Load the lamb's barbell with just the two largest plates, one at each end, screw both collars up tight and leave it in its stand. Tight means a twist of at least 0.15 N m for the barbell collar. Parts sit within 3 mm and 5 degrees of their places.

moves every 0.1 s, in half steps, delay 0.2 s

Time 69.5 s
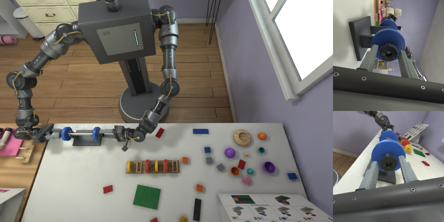C564 R348719323600501500500424435044e297679387 L404719323400500500500401488044e501691381

R502500501465500501500 L498500501537502500500
L500500500
hold
hold
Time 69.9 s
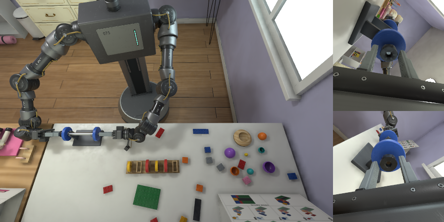C564 R348719323600501499500410456044e299682387 L404719323400499501500407462044e497690380

hold
hold
R500500500
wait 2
R500500500517500499486 L500500500484500500485
R500500500540500499500 L500500500461500499500
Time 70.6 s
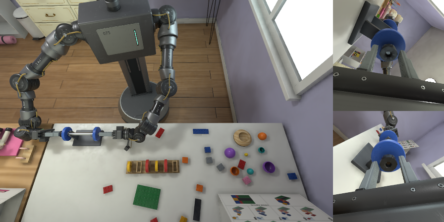C564 R348719323600500499500410456044e299682387 L404719323400500501500407463044e497690380

R500500500575500498500 L502500501425500500500
R500500500604500500500 L502500501396500502500
R500500500621500498500 L502500501377500501500
R500500500627500498494 L502500501373500502500
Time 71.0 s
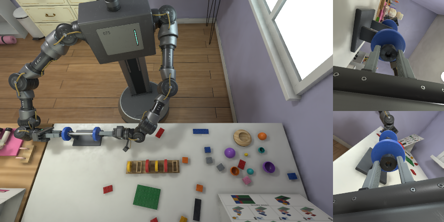C564 R348719323600500500500436423035e297680387 L404719323400500501500400504034e500690380

R500498500629500499500 L502500501371500501500
R500498500629500499500 L502502501371500501500
R500498500627500498500 L502502501371500501500
R500500500627500498500 L502502501371500501500
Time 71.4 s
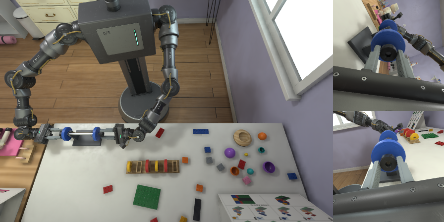C564 R348719323600500500500513401035e296676388 L404719323400500500500435576034e503689380

R498500499627500498500 L502502501373500502500
R498500499627500498500 L502502499373500502500
R498500499627500498500 L502502499373500502500
R498500499627500498500e510494480 L504502499371500499500
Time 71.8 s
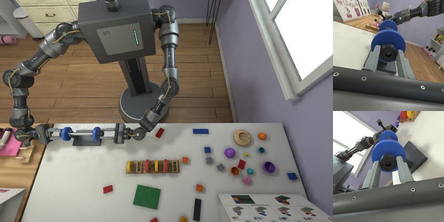C564 R348719323600500500500588452035e296675387 L404719323400500500500523597034e503687379

R498500499627500498500 L504502499371500501500
R498500499621500498500 L505502497379500502500
R498500499581500500500 L505502497419500500500
L505502497461500499500
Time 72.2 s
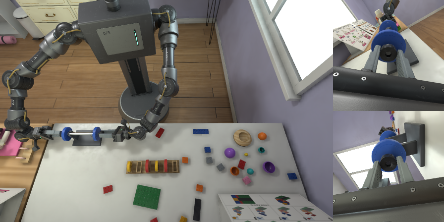C564 R349719323600500500500598521035e297674383 L404719323400500500500581558034e500686378

hold
hold
hold
R496500499481500501514 L505502497519500499515
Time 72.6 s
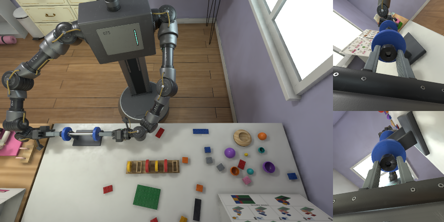C564 R349719323600500500500593538035e298673382 L404719323400500501500590543034e499686378

R496500499458500501509 L505502497540500499510
R498502499423500501500 L505502497577500499500
R502502501394500502500 L500498500606500498500
R502500501377500501500 L500498500623500497500
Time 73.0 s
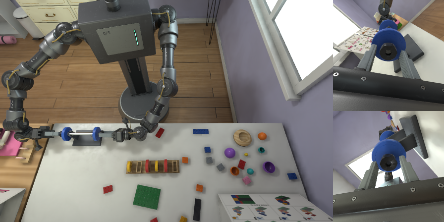C564 R348719323600500500500599515044e297673383 L404719323400500501500578563044e500686378

R499498502371500501500 L498498501628500496500
R500500500371500501500 L500500500627500498500
R500500500371500499500 L500500500629500499500
R502500501371500499500 L500500500629500499500
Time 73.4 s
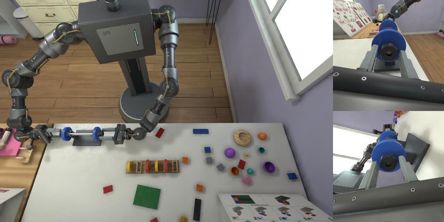C564 R348719323600501500500579439044e295674387 L404719323400500501501508600044e502687379

R502500501373500500500 L500498500630500497500
R502500501373502502500 L500500500628500496500
R500500500373500502500e504510501 L500500500627500498500
R502500501373500502500 L498500501627500498500
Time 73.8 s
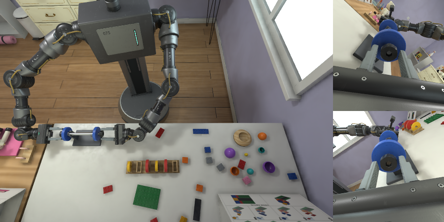C564 R348719323600500500500497400044e296676388 L404719323400500501500424565044e503689380

R502498501373500500500 L499500502625500498500
R502500501373500500500 L500500500627500498500
R500500500382500500500 L500500500619500498500
R502500501419500500500 L498498499581500500500
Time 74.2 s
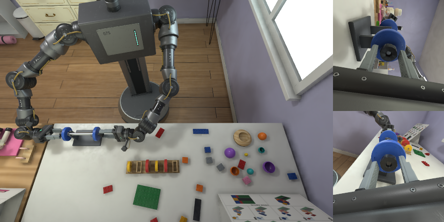C564 R348719323600500499500431427044e297679387 L404719323400500500500400498044e500691380

R502500501463500500500
L502500501
hold
hold
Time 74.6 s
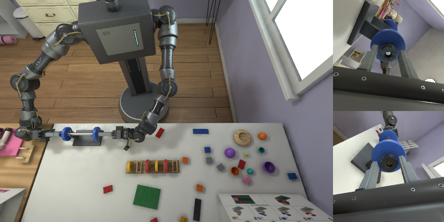C564 R348719323600500499500410457044e299682387 L404719323400499500500407462044e498691380

L500500500500500500500
R500500500504500501486 L500500500498500499485
R500500500518500501500 L500500500484500500500
R500498500539500501500 L500500500461500499500
R500500500573500498500 L500500500425500500500
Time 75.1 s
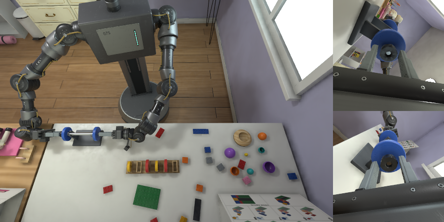C564 R349719323600500499500411455044e299682387 L404719323400500500500407463035e498691380

R500500500604500498500 L500500500396500502500
R499500502623500497500 L500500500377500501500
R499500502627500498494 L500500500373500502500
R499500502627500498500 L502500501373500502500
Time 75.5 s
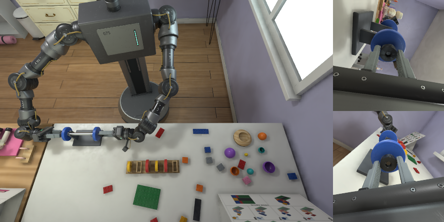C564 R349719323600500500500444417035e297679387 L404719323400500500500401514035e501690380

R500500500627500498500 L502502501373500502500
R500500500629500499500 L502502501371500501500
R498500499627500498500 L502502501371500501500
R498500499627500498500 L502502501371500501500
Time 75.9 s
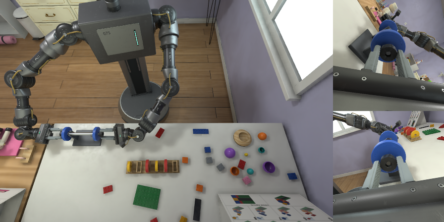C564 R349719323600500500500524403035e295676388 L404719323400500500500443582035e503688379

R498500499627500498500 L502502501373500502500
R498500499627500498500e507492483 L502502499373500500500
R498500499627500498500 L502502499373500500500
R498500499627500498500 L502502499373500502500
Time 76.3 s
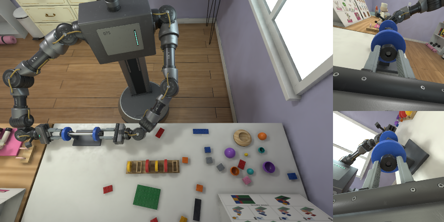C564 R349719323600500500500588452035e296675387 L404719323400500500500524597035e502687378

R498500499619500498500 L502502499381500502500
R498500499581500500500 L504502499419500500500
R496500499537500500500 L504502499463500500500
hold
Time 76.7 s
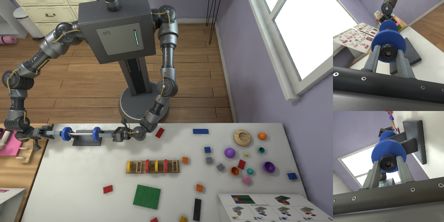C564 R349719323600500499500596530035e298674383 L403719323400500501500586551035e498686378

hold
R496500499479500500515 L503502497519500499514
R496500499458500501509 L503502497542500499509
R498500501423500501500 L503502497577500499500
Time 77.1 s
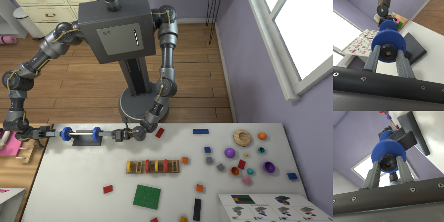C564 R349719323600500500500592538035e298674383 L403719323400500501500590544035e498686378

R500500500394500502500 L502498501604500498500
R502500501375500501500 L499498502623500497500
R502500501371500501500 L500498500630500497500
R502500501373500502500 L498500499627500498500
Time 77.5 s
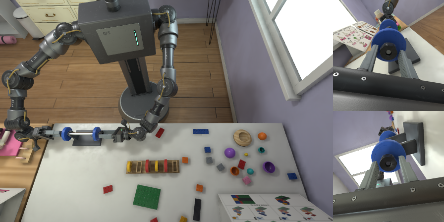C564 R349719323600500500500599486044e296674386 L404719323400500501501556583044e501686378

R500500500373500502500 L500500500627500498500
R500500500371500501500 L499500502629500499500
R500500500373500500500 L502498501627500498500
R502500501373500500500 L500500500627500498500
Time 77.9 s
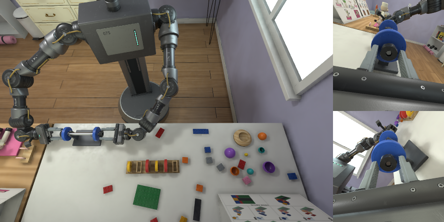C564 R349719323600500500500556417044e295675387 L404719323400500501501476597044e502688379

R502500501373500500500 L500500500627500498500
R502500501371500501500e506512500 L498500499628500496500
R502500501373500502500 L500500500627500498500
R500498500373500502500 L500500500627500498500
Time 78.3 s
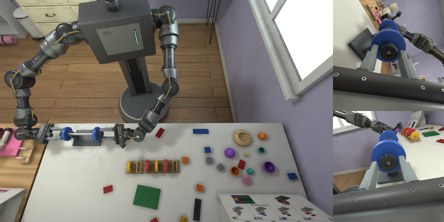C564 R349719323600500500500477403044e296678387 L404719323400499500501412548044e501690380

R502500501379500502500 L499500502621500498500
R502500501419500500500 L498498499580502497500
R502500501 L500500500537502500500
hold
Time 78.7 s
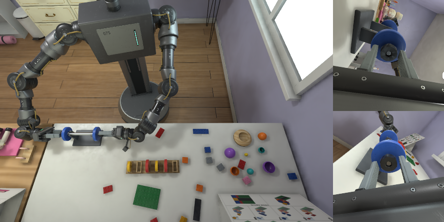C564 R349719323600501499500414449044e299681387 L403719323400500500500405470044e498690380

R500498500500500500500 L501500502500500500500
hold
L500500500
R500500500511500499486 L500500500490500499486
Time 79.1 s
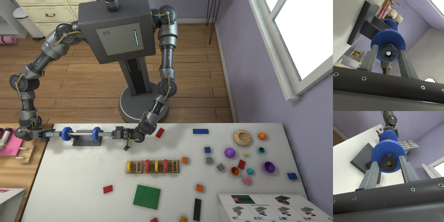C564 R349719323600500499500410456044e299681387 L403719323400500501500407462044e498690380

R500500500527500499500 L500500500473500501500
R500500500556500499500 L500500500444500501500
R501500502589500500500 L501500498410500502500
R499500502616500499500 L500500500384500501500
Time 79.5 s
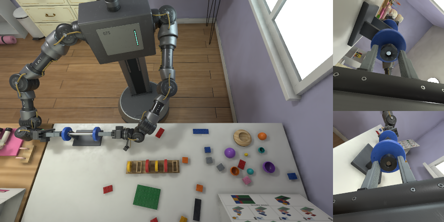C564 R349719323600500499500415447034e298680387 L403719323400500501500404472037e498690380

R500500500627500498495 L502500501373498502500
R500500500627500498500 L502500501373498502494
R500500500627500498500 L502500501373500502500
R500500500627500498500 L502500499371500501500
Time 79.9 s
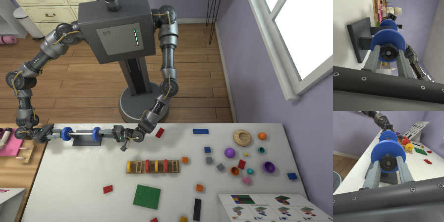C564 R349719323600500500500472404034e296677388 L403719323400500501500410544035e502689380

R500500500627500498500 L502500499373500502500
R498500499627500498500 L502500499373500502500
R498500499627500498500 L502500499373500502500
R498500499627500498500 L502500499373500502500
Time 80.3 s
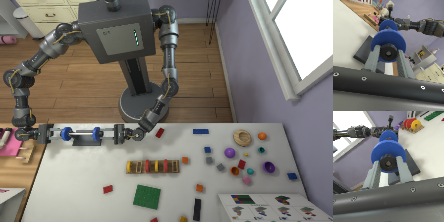C564 R349719323600500500500553415034e295675387 L403719323400500501500472596035e502687379

R498500499627500498500e507494483 L502500499373500502500
R498500499627500498500 L502500499373500502500
R498500499627500498500 L504500499373500502500e488498499
R498500499604500500500 L504500499396500502500
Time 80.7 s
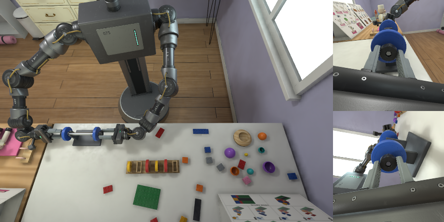C564 R349719323600500500500600492034e296674385 L403719323400500500500560580035e500686378

R496500499560500500500 L504500499439500502500
hold
hold
hold
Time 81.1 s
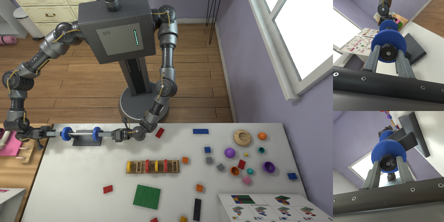C564 R350719323600500500500593538034e298674383 L403719323400500500500590544035e498686378

hold
hold
R496500499481502501515 L504500499519500499514
R496500499458502501510 L504500499542500499509
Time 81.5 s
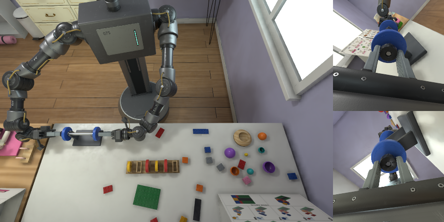C564 R349719323600500500500592538034e298674383 L403719323400500500500590543035e498686378

R496500499423500501500 L504500499577500499500
R500500500394500502500 L502500499606500498500
R502500501375500502500 L500500500623500499500
R502500501371500501500 L500500500629500499500
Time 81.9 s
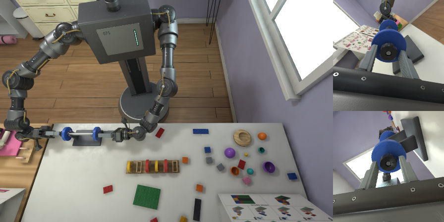C564 R349719323600500500500600498044e296674385 L403719323400500500500565576044e500686378

R500500500371500501500 L499500502629500499500
R500500500373500500500 L500500500627500498500
R502500501371502501500 L500500500629500499500
R502500501373500502500 L500498500627500498500
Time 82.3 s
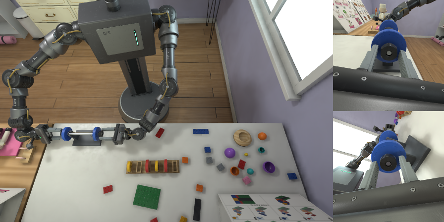C564 R349719323600500500500564423044e295675387 L403719323400500500500486599044e502688379

R502498501373500502500 L499500502627500498500
R500500500373500500500 L500500500627502498500
R502500501373500500500e506514500 L498500499627502498500
R502500501373500500500 L498498499627500498500
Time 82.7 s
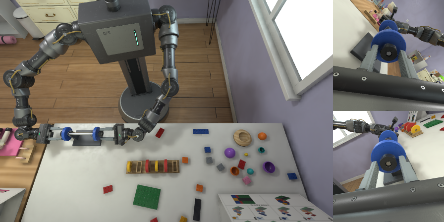C564 R349719323600501500500497400044e296677388 L403719323400500500500424565044e501690380

R502498501373500502500 L498498501625500498500
R502500501379500502500 L500500500621500498500
R500500500418500502500 L500500500582500498500
R500500500463500500500 L500500500538500498500
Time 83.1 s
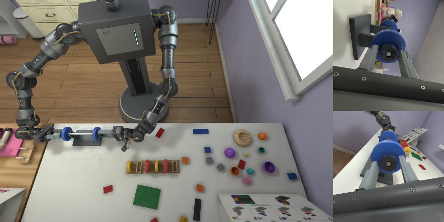C564 R349719323600500499500419442044e298680387 L403719323400499500500402479044e498690380

hold
R502498501
L502500501
hold
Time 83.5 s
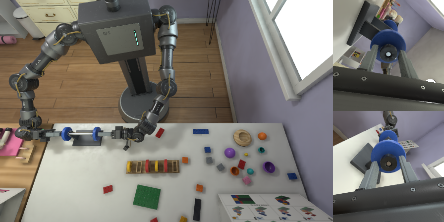C564 R349719323600500499500410456044e299681387 L403719323400500500500407462044e497690380

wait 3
R500500500516500500485 L502500501483500501486
R500500500540500499500 L502500501460500501500
R500500500575500498500 L500500500425500500500
R500500500604500498500 L500500500396500500500
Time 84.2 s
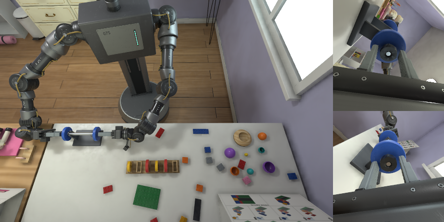C564 R349719323600500499500413451035e298680387 L403719323400500500500405469037e498690380

R500500500623500499500 L500502500377500501500
R500500500629500499500 L500502500371500501495
R500500500629500499500 L500502500371500501500
R500500500627500498500 L502502501373500500500
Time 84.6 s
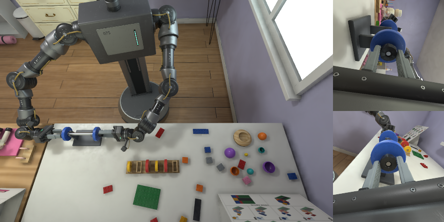C564 R350719323600500500500462407035e296677387 L403719323400500500500406534034e501690380

R500500500627500498500 L502502501373500500500
R500500500627500498500 L502502501373500502500
R498500499627500498500 L502502499373500502500
R498500499629500499500 L502502499371500501500
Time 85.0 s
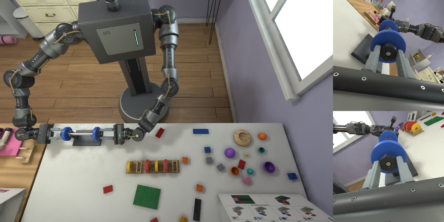C564 R350719323600500500500552415035e295675387 L403719323400500500500471596034e502688379

R498500499629500499500 L502502499371500501500
R498500499627500498500e509496484 L502502499371500501500
R498500499627500498500 L502502499371500501500
R498500499621500498500 L502502499379500502500
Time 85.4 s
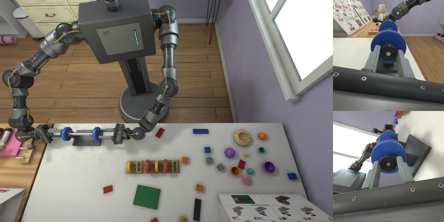C564 R350719323600500500500598481035e296674386 L403719323400500500500552586034e500687378

R498500499584500498500 L504502499417500500500
hold
L505502497492500500500
R496500499500502500500
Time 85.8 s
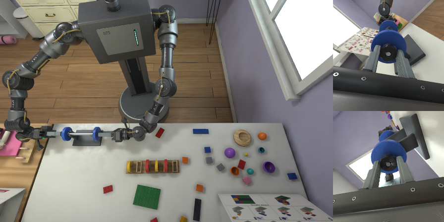C564 R350719323600500500500593537035e298674383 L403719323400500501500590545034e497686378

hold
hold
hold
hold
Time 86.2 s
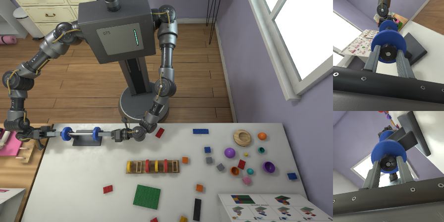C564 R350719323600500500500592539035e298674383 L403719323400500501500590543034e497686378

R496500499479500500515 L505502497519498499514
R496500499458500501509 L503502497542498499510
R498500499421500501500 L502502499577500499500
R502500501394500502500 L500500500606500498500
